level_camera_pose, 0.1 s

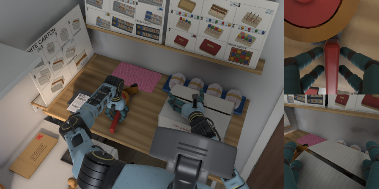R 171 880 796, -15 23 96, 99 0 16, 112, tips 19 -66 131, 19 66 131, -19 66 131, -19 -66 131. L -128 1101 873, 0 100 0, 97 0 -25, 26, tips 19 21 131, 19 -22 131, -19 -21 131, -19 20 131. Base. Camera 1993, -1 74 68, 100 1 0
R543720449485523596599500516112t500500500i500500500m500500500r500500500 L468775468500600500597500475026t500500500i500500500m500500500r500500500 B500500500

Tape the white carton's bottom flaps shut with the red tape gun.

R543725448486518597599500514112t500501500m500501500 L468775468500600500597500475019t500496500i500504500m500505500r500494500
